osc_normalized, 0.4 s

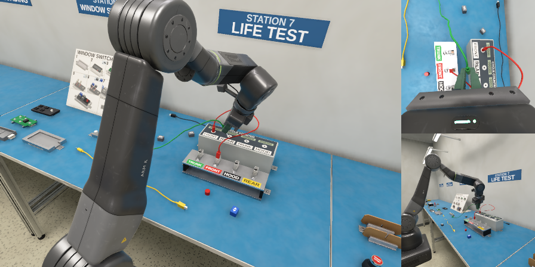R 618 -70 1037, 23 41 -88, 97 1 26, 10. Base. Camera -61 -261 1498, 75 32 -57, 42 -91 4

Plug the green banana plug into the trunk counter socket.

[0.344, -0.332, -0.067, 0.369, 0.229, 0.060, 1.00, 0.000, 0.000, 0.000]
